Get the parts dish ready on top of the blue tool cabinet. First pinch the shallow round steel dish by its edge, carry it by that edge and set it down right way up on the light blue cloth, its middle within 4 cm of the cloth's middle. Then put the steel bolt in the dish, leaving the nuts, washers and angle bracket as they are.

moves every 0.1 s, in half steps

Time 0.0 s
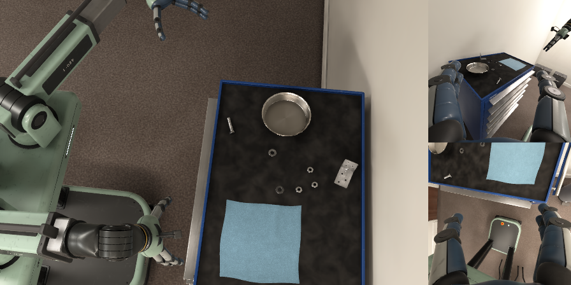C567 R465783316532590529513526404126t500425646i512574647m488574647e424739303 L470781466559507420421489440126t500575645i512426647m488426647e420777494

L499498498t500499500i500501500m500501500
L504500494500498504500t500488500i500512500m500512500
L512500487499492513500i500512500m500512500
R501498497 L524504474495486526500t500489500i500511500m500511500
L536506461491478538500t500493499i500511499m500511499
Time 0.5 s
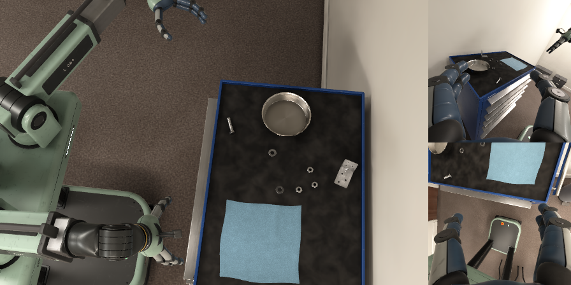C567 R465783316532590529513526404126t500425646i512574647m488574647e424739303 L471781464562510422424483437108t500563646i512438647m488438647e420776491

L546512451486470548500t500494500i500511500m500511500
L548516446484464553500t500494500i500511500m500511500
L550522445482462554500t500494500i500512500m500512500
L550524445481460552500t500493500i500512500m500512500
L550528445478458551500t500492500i500511500m500511500
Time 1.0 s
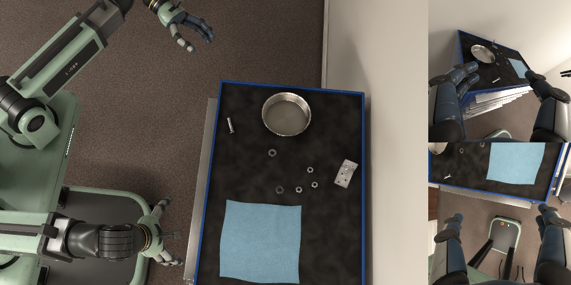C567 R465783316532590529513526404126t500425646i512574647m488574647e424739303 L483787453573528438458448426079t500553646i512457647m488457647e421771474

L548530446478456549500t500491500i500505500m500505500
L549530448477456547500t500491500i500504500m500504500
L549530448476454545500t500491500i500502500m500502500
L549532448474454544500t500499500i500504500m500504500
L549536448473452542500t500488498i500512498m500512498
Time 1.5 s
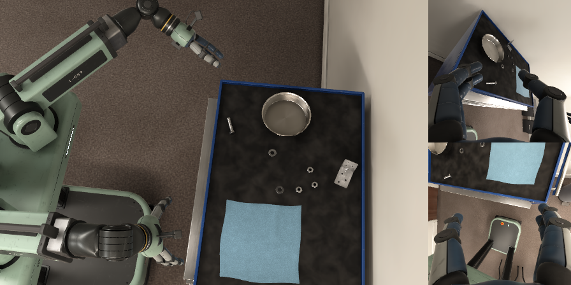C567 R465783316532590529513526404126t500425646i512574647m488574647e424739303 L494794442578545457504427431063t500542646i512463647m488463647e426769455

L549536448472450540500t500495499i500504499m500504499
L549538448472450540500t500484498i500508499m500508499
L551538449472448538500t500503501i500493501m500493501
L553540448471448537500
L555542447472448534500
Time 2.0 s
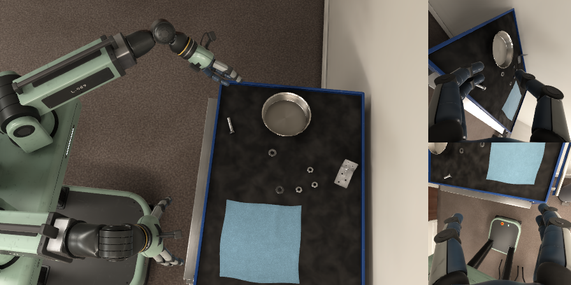C567 R465783316532590529513526404126t500425646i512574647m488574647e424739303 L505803431576560475547423458057t500537646i512464646m488464646e435769438

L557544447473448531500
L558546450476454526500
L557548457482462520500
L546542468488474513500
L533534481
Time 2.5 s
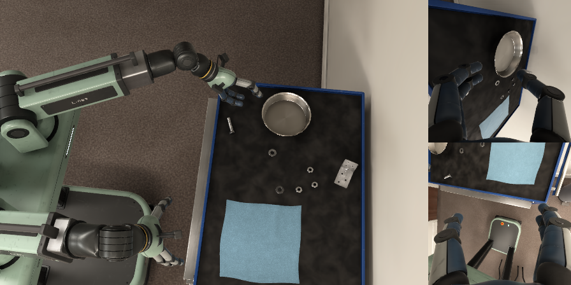C567 R466783316532590529513526404126t500425646i512574647m488574647e424739303 L517814423571569486568428485060t500539646i512462647m488462647e449772425

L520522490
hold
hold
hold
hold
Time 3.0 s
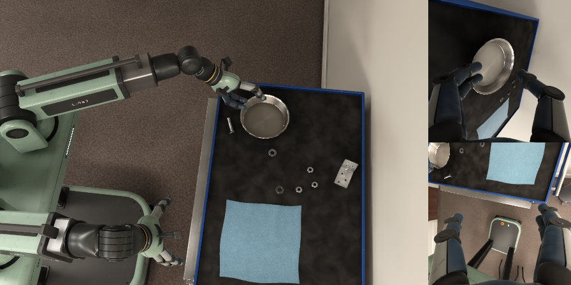C567 R466783316532590529513526404126t500425646i512574647m488574647e424739303 L519816422571570487568428486060t500539646i512462647m488462647e451774424

hold
hold
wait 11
L489494504500504500500
L478490508500512500500
L457486516500522500500
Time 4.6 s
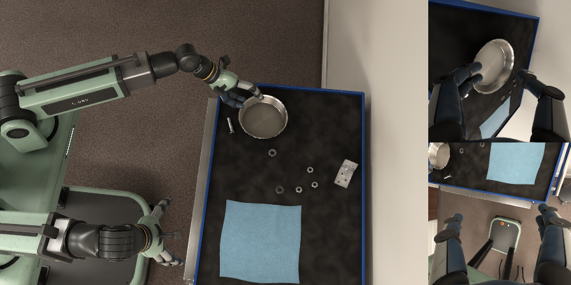C567 R466783316532590529513526404126t500425646i512574647m488574647e424739303 L516815423570570484568428484060t500539646i512462647m488462647e450774425

L443488519500530500500
L438494521500532500500
L443500519501530502500
L456504514499524503500
L469506509499518503500
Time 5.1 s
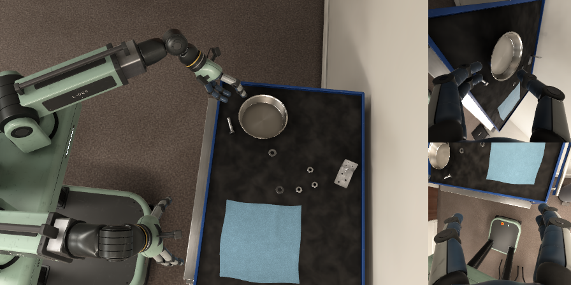C567 R465783316532590529513526404126t500425646i512574647m488574647e424739303 L505814426565570471564429471060t500539646i512462647m488462647e442773435

L483504506
hold
hold
hold
L504510499t500494500i500506500m500506500
L507520495t500488500i500512500m500512500
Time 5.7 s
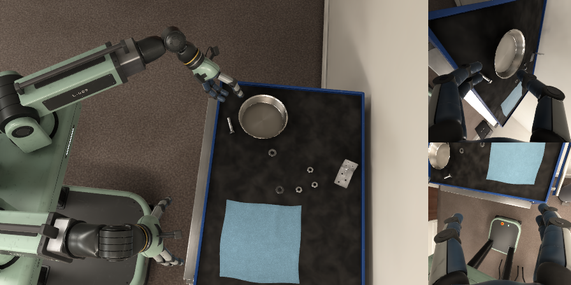C567 R465783316532590529513526404126t500425646i512574647m488574647e424739303 L503815427563570468563429468059t500538646i512463647m488463647e441773437

L512532493t500488500i500512500m500512500
L517538489t500487500i500512500m500512500
L521542488t500498500i500501500m500501500
L525542486t500491497i500507498m500507498
L525540486t500495500i500505500m500505500
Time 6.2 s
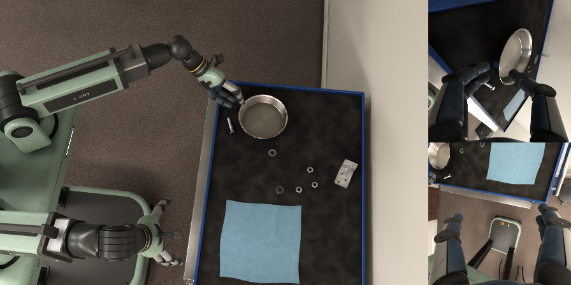C567 R465783316532590529513526404126t500425646i512574647m488574647e424739303 L507824425563570468563429468032t500524645i512475646m488475646e445780435

L525534486i500504500m500504500
L519526489t500499501i500503501m500503501
L514516493t500492497i500506498m500506498
L507510495t500482492i500514495m500514495
Lt500501500i500501500m500501500
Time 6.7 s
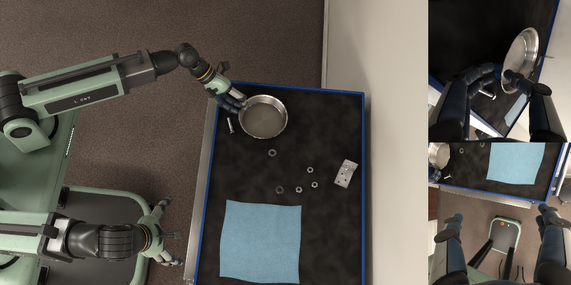C567 R466783316532590529513526404126t500425646i512574647m488574647e424739303 L511829423563570468563429468010t500512643i512485645m488485645e449784434

Lt500507503i500496502
L500498500t500511504m500493503
Lt500505502
hold
hold
Lt500494500i500505500m500505500
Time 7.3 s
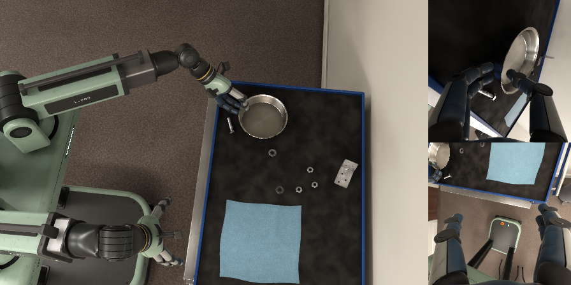C567 R466783316532590529513526404126t500425646i512574647m488574647e424739303 L511829423563570468563429468022t500520646i512481646m488482646e449785434

hold
Lt500494500i500505500m500505500
Lt500494500i500505500m500505500
Lt500494500i500505500m500505500
Lt500494500i500505500m500505500
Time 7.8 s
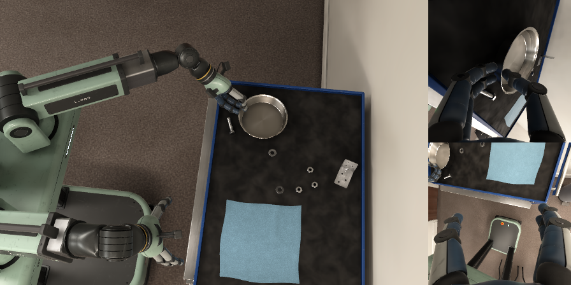C567 R466783316532590529513526404126t500425646i512574647m488574647e424739303 L511829423563570468563429468006t500511646i512488647m488488647e449785434

Lt500494500i500505500m500505500
Lt500499500i500505500m500505500
Lt500498499i500501500m500501500
Lt500487493i500508496m500508496
Lt500476486i500516491m500516491
Lt500470480i500522487m500522487
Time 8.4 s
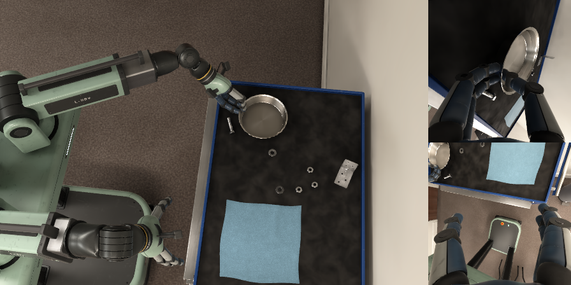C567 R466783316532590529513526404126t500425646i512574647m488574647e424739303 L511830423563570468563429468000t500507645i512493646m488493646e449785434

Lt500471481
Li500522488m500522488
Lt500473482
hold
hold
L499494498
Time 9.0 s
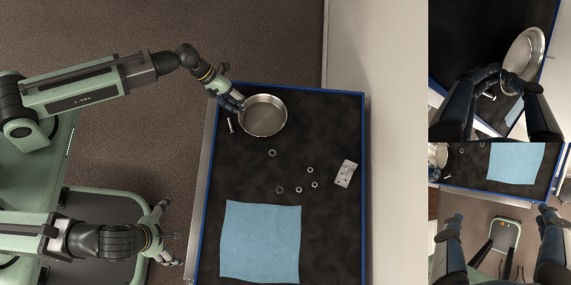C567 R466783316532590529513526404126t500425646i512574647m488574647e424739303 L511830423563571468563429468000t500506645i512493646m488493646e449784434

hold
hold
hold
L498492501
L498484501
L498470501
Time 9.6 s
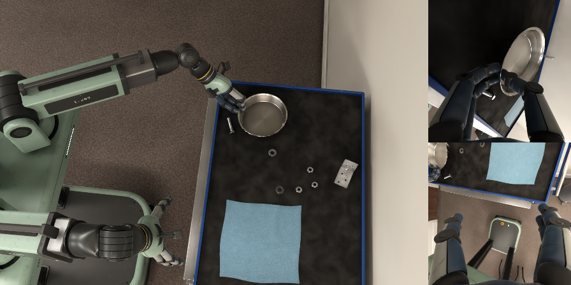C567 R466783316532590529513526404126t500425646i512574647m488574647e424739303 L511829423563571468563429468000t500506645i512493646m488493646e449784434

L500458500
L500444500
L500438500
L497444499
L499458498
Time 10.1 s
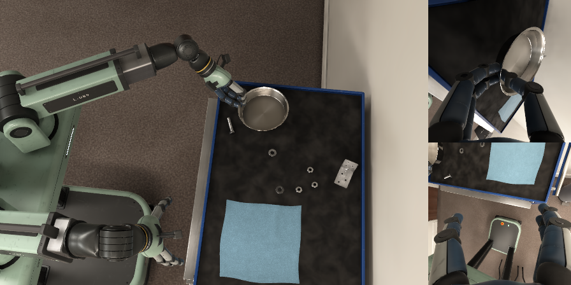C567 R466783316532590529513526404126t500425646i512574647m488574647e424739303 L511818423563571468563429468000t500506645i512493646m488493646e449775434

L500474500
L500488500
hold
L500496500499500496500
hold
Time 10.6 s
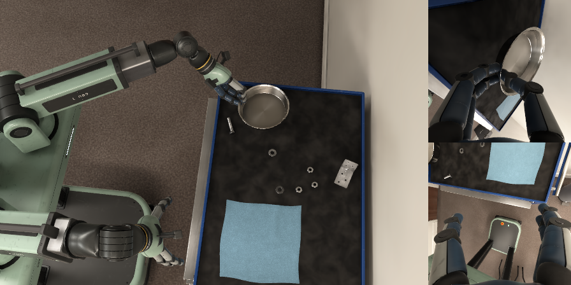C567 R466783316532590529513526404126t500425646i512574647m488574647e424739303 L511815423563571468563429468000t500506645i512493646m488493646e449773434

Lt500474483
Rt500505500i500494500m500494500 L499498496
Rt500512500i500488500m500488500 L497496482500502500500
Ri500489500m500489500 L498496460
Rt500510499i500490499m500490499 L496494427501504502500
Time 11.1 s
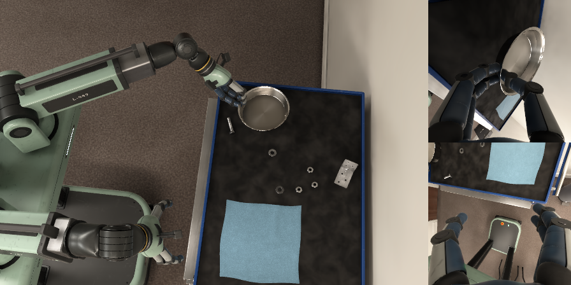C567 R466783316532590529513526404110t500435646i512563647m488563647e424739303 L511815420563571467563429468000t500506645i512493646m488493646e449773432

Rt500507500i500489500m500489500 L496492399501504502500
Rt500506500i500489500m500489500 L495492378501506502500
Rt500506500i500488500m500488500 L496494369503506501500
Rt500506500i500489498m500489498 L494496365503506503500
Rt500507499i500489493m500489493 L494496364501506504500
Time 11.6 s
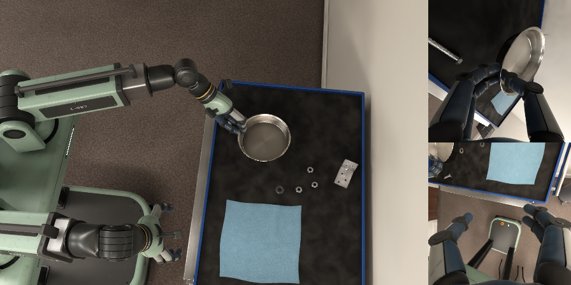C567 R466783316532590529513526404087t500444646i512549647m488549647e424739303 L510815399560572467563431465000t500506645i512493646m488493646e449772413

Rt500508499i500488487m500488487 L494498364501506504500
Rt500509498i500488486m500488486 L494498365501506502500
Rt500509495i500489490m500489490 L494502365501508502500
Rt500510492i500489496m500489496 L494502365501508502500
Rt500511488i500490499m500490499 L494506365501508504500
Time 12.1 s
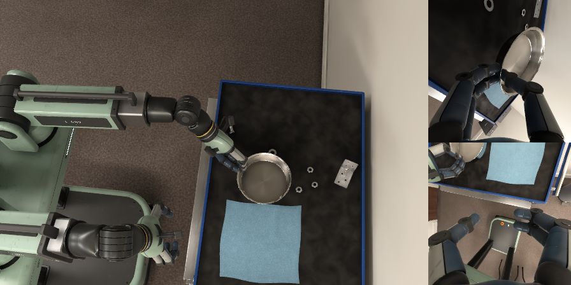C567 R466783316532590529513526404055t500457642i512530631m488530631e424739303 L510815369556575465564434461000t500506645i512493646m488493646e450771391

Rt500511489i500495500m500495500 L494510365501506504500
Rt500509493i500495500m500495500 L495516374501506502500
Rt500507497 L495522384501504502500
Rt500506499i500497500m500497500 L496530403500504500500
Rt500505500 L496536422500504500500
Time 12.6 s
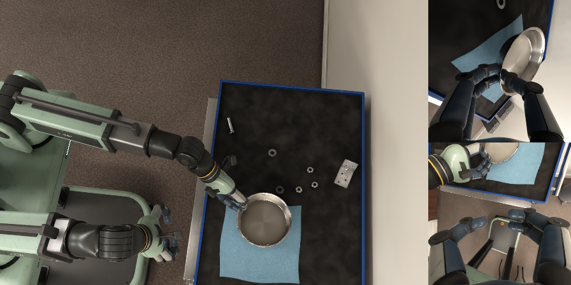C567 R466783316532590529513526404030t500473630i512520631m488520631e424739303 L509820340553577465564437457000t500506645i512493646m488493646e453774370

Rt500504499i500499499m500499499 L497540448
Rt500507498i500496498m500496498 L498540467
Rt500502499i500498499m500498499 L498534484
Rt500506498i500495498m500495498 L498526494
Rt500500501i500502501m500502501
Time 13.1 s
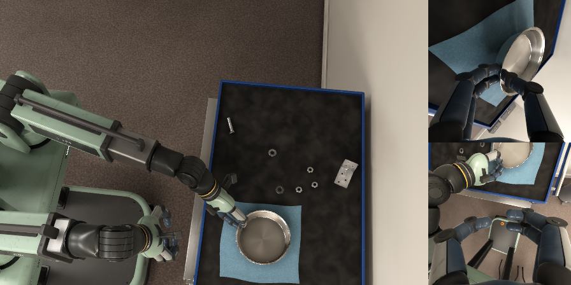C567 R466783316532590529513526404020t500479628i512517629m488517629e424739303 L509829332552577464563437456000t500506645i512493646m488493646e454780363

hold
L498498501500500500500
hold
hold
hold
hold
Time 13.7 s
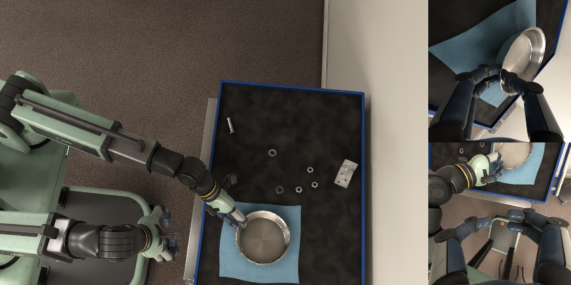C567 R466783316532590529513526404023t500479629i512519630m488519630e424739303 L508829332552578464564437455000t500506645i512493646m488493646e454781363

L501498502
R498496501
hold
hold
Lt500474484i500522487m500522487
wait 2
L500500500500500500500t500486493i500512495m500512495
L500498500t500499500i500500501m500500501
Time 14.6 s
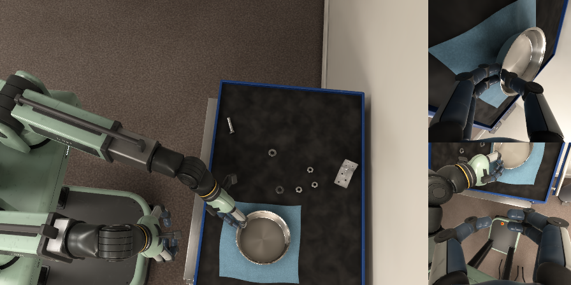C567 R465783316532590529513526404023t500479629i512519630m488519630e424739303 L509829332552578464564437455000t500506645i512493646m488493646e454781363

Lt500502500i500498500m500498500
Lt500504500i500496500m500496500
R501500502 Lt500511499i500489499m500489499
Lt500514499i500488500m500488500
Lt500511500i500491501m500491501
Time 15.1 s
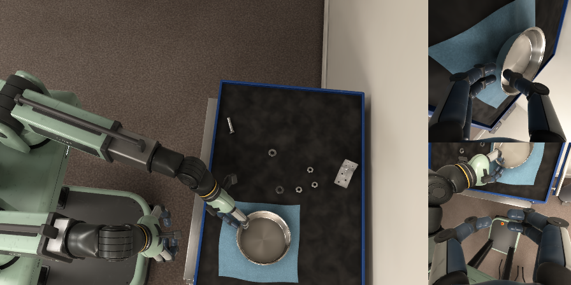C567 R465783316532590529513526404023t500479629i512519630m488519630e424739303 L509829332552578464564437455011t500514645i512487646m488487646e454781363

R500498500 Lt500504500
hold
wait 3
L495490504
L488480509
L480458514
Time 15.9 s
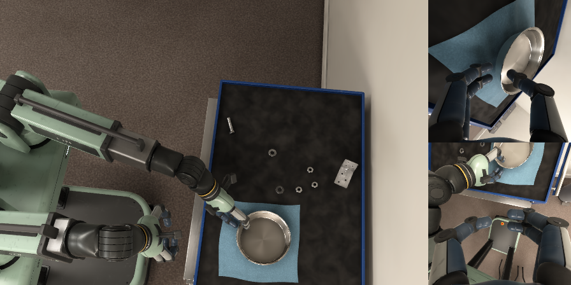C567 R465783316532590529513526404023t500479629i512519630m488519630e424739303 L508829332552578464564437455024t500521645i512480647m488480647e453780364

L473432519497500499500
R504500509499494498500 L472406523496500495500
R509502524499486496500 L476390526492498490500
R520506548499470492500 L483392541491496486500
R532512573500454487500 L494404564490490485500
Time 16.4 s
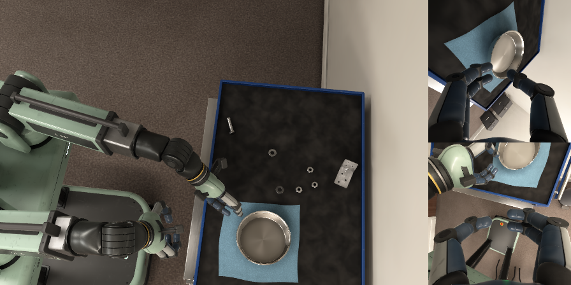C567 R467783320532590531520525405023t500479629i512519630m488519630e425740305 L503809338556574462561433458024t500521645i512480647m488480647e445767370

R540520594500440483500 L504426590491484486500
R545528607499432479500 L513450608494480489500
R549536612500428477500 L516470618495478493500
R549542614502428476500 L519482623498476494500
R549546612502428476500 L517488626499476496500
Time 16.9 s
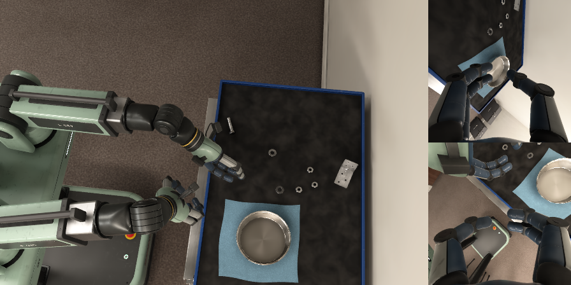C567 R476790342526586545566518427023t500479629i512519630m488519630e437746315 L505798360566568467561426470024t500521645i512480647m488480647e441762385

R548548610504428477500 L517492626499476498500
R548550610504430477500 L517494624500476500500
R548554610506430476500 L519496623500476500500
R547556608508432476500 L519496623502474499500
R546558606508434476500 L519498625502474499500
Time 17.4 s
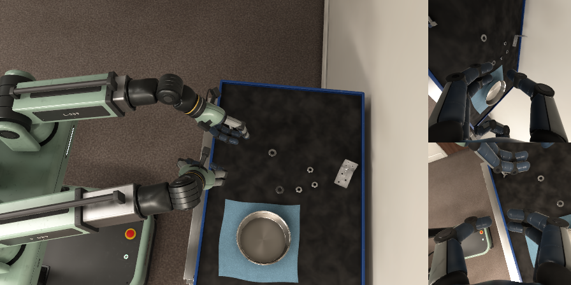C567 R486801367513581558596506471023t500479629i512519630m488519630e454757329 L509797388571567479564426482024t500521645i512480647m488480647e441761401

R546560606511436477500 L519498623502476499500
R545562607511436477500 L518498621500476500500
R544564605513438478500 L517498613500478500500
R544564605513440478500 L514498599500480500500
R543564603514444480500 L511498581502484499500
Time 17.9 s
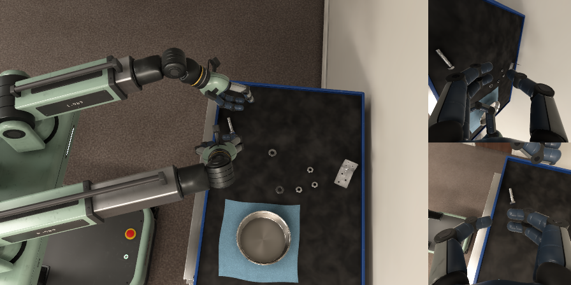C567 R495815390496575566598490518023t500479629i512519630m488519630e473770344 L512797413574567491566426493024t500521645i512480647m488480647e443761415

R542564600512448481500 L509498563502486499500
R533562588511456483500 L505498541
R523556573508468488500 L501498521
R513548551506480493500 L500498506500498500500
R506536532
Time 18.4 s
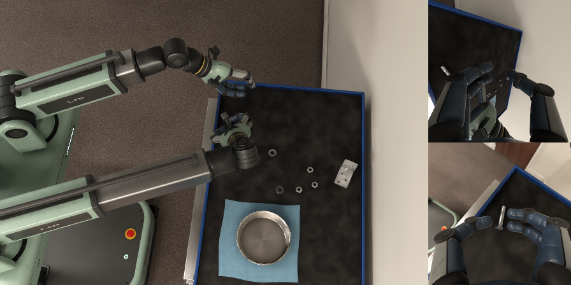C567 R501828408482571568586478545023t500479629i512519630m488519630e488783359 L513797422574567496567425496024t500521645i512480647m488480647e444761420

R502526516
hold
hold
hold
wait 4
R500498496 L499498498
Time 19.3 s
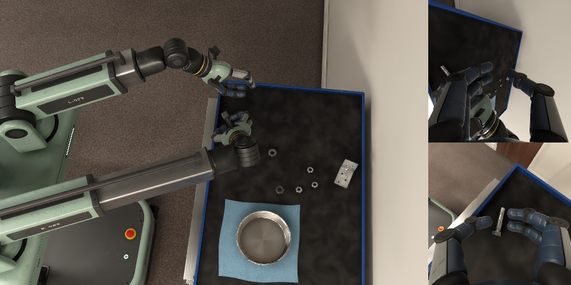C567 R501831411482571568586477546023t500479629i512519630m488519630e489787361 L514797422574567496567425497024t500521645i512480647m488480647e444761419

hold
hold
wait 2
R500500500
R501504502
R501510502500502500500
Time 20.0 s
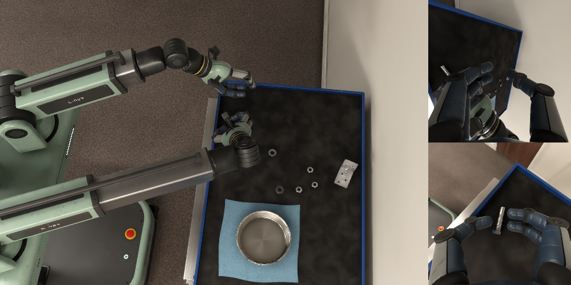C567 R502832410482571568586477546023t500479629i512519630m488519630e489787361 L514797422574567496567425497024t500521645i512480647m488480647e444761419

R501512502
R501512502
R503512501
R502512499
R502512499
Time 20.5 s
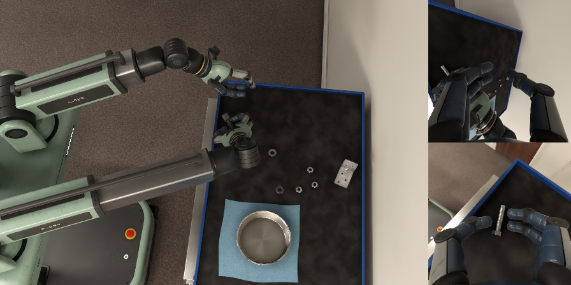C567 R502834411482571569586477546023t500479629i512519630m488519630e489789361 L514797422574567496567425497024t500521645i512480647m488480647e444761419

R502512499
R500512500
R500512500
R500512500
R500498500
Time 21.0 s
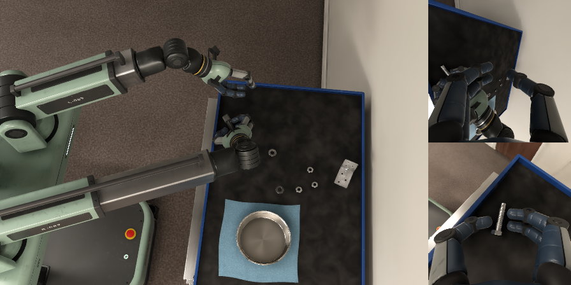C567 R502837411482571569586477546022t500480629i512519630m488519630e489791361 L513797422574567496567425497024t500521645i512480647m488480647e444761419

hold
Rt500499501
hold
Rt500500501
hold
Rt500505500i500495500m500495500
R499498498501500497500
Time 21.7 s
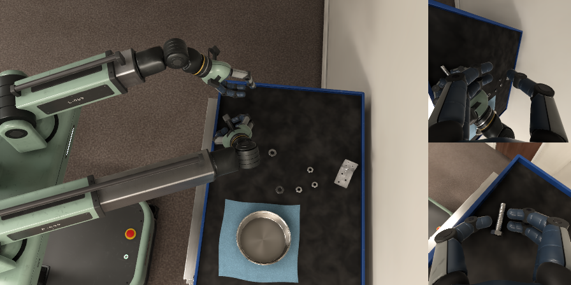C567 R502836411482571568586477546021t500480630i512519631m488519631e489791361 L513797422574567496567425497024t500521645i512480647m488480647e444761419

Rt500505500i500495500m500495500
Rt500503500i500495500m500495500
Rt500503500i500495500m500495500
Rt500503500i500495500m500495500
Rt500504500i500495500m500495500
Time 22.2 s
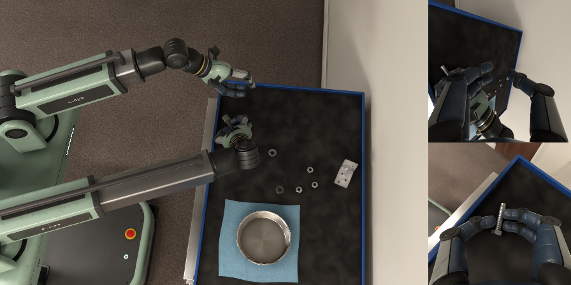C567 R502836411483571569586476546008t500486630i512511631m488511631e489791361 L514797422574567496567425497024t500521645i512480647m488480647e444761419

Rt500504500i500495500m500495500
Rt500504500i500495500m500495500
Rt500500499i500500499m500499500
Rt500503497i500499499m500497498
R498502501t500505495i500497497m500495496
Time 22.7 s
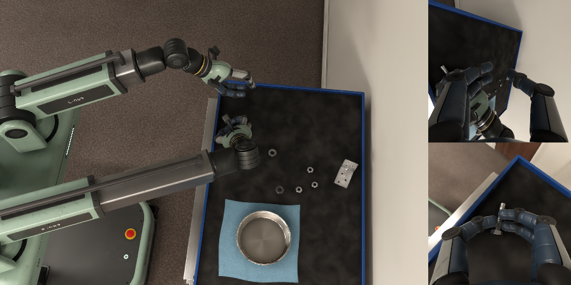C567 R502836411483571569586476546002t500489630i512507630m488509631e489791361 L513797422574567496567425497024t500521645i512480647m488480647e444761419

R498500501t500507495i500496497m500493496
R498494501t500507496i500496498m500492496
R500486500
R500474500t500505498i500500501m500493497
R499462498t500502499i500502502m500494498
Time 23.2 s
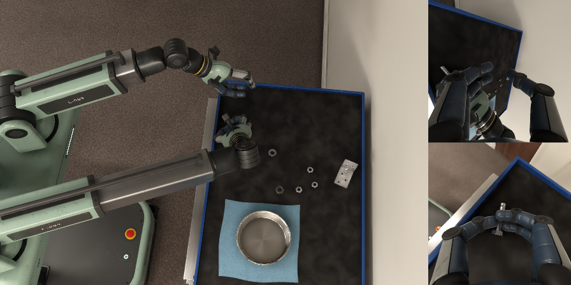C567 R502835411483571569586476546000t500490629i512502628m488510631e489790361 L514797422574567496567425497024t500521645i512480647m488480647e444761419

R499450498
R499446498
R499450498t500503498m500495497
R499462498
R499478498
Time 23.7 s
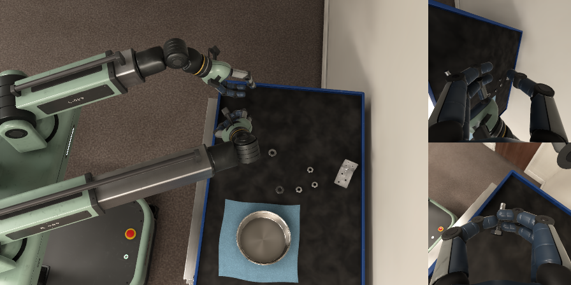C567 R502826411483571569586476546001t500489630i512504629m488509631e488781361 L514797422574567496567425497024t500521645i512480647m488480647e444761419

hold
R500496500
hold
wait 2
R503492484500506500500
R508484465500514500500
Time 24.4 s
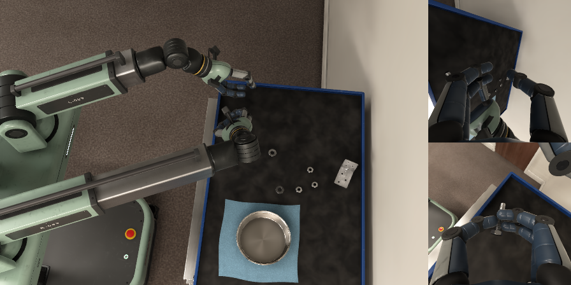C567 R502824411483571569586476546001t500489630i512504629m488509631e488780361 L514797422574567496567425497024t500521645i512480647m488480647e444761419

R515476439500526500500
R521470419500536500500
R524470405500544500500
R526472398500546500500
R527476396500548500500
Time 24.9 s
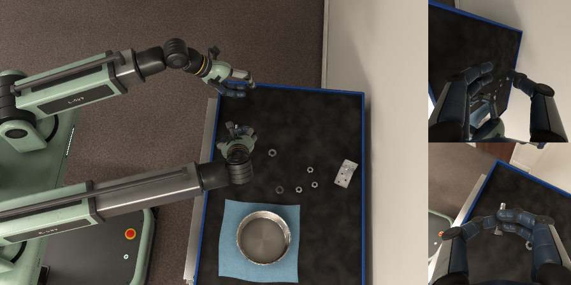C567 R507819394502571571595476521001t500489630i512504629m488509631e482776345 L514797422574567496567425497024t500521645i512480647m488480647e444761419

R527480396500548500500
R527484396500548500500
R527488396500548500500
R528490398500548500500
R528494398500548500500
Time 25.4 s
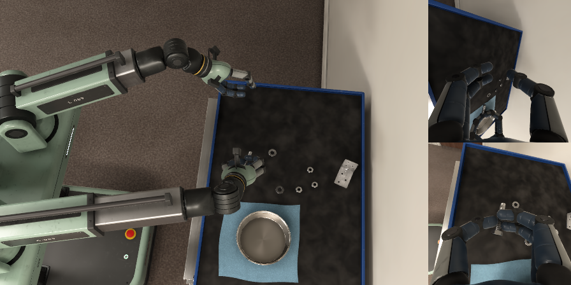C567 R513816374524570567597477490001t500489630i512504629m488509631e473773329 L514797422574567496567425497024t500521645i512480647m488480647e444761419

R526496398500546500500
R528500398500546500500
R528502400500548500500
R528506398500548500500
R528510398499548498500
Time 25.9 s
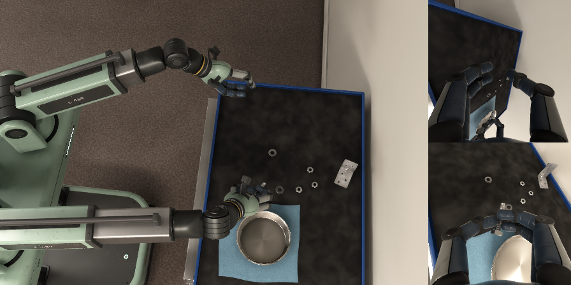C567 R521816350547570553586477454001t500489630i512504629m488509631e467774317 L514797422574567496567425497024t500521645i512480647m488480647e444761419

R528516398499548498500t500503498
R528524400500546500500
R527530407500542500500
R525540418500534500500
R518550435500526500500
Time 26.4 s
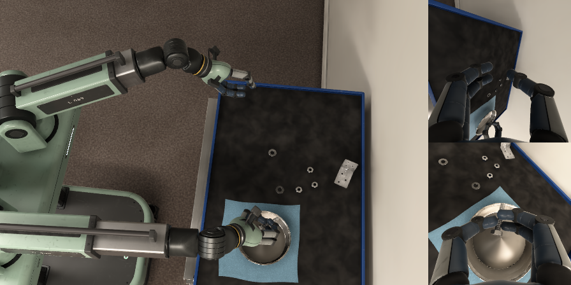C567 R528821329562570536567477429001t500489630i512504629m488509631e465778308 L513797422574567496567425497024t500521645i512480647m488480647e444761419

R514554456500518500500
R507552474
R502542489
R500528496
R499514498
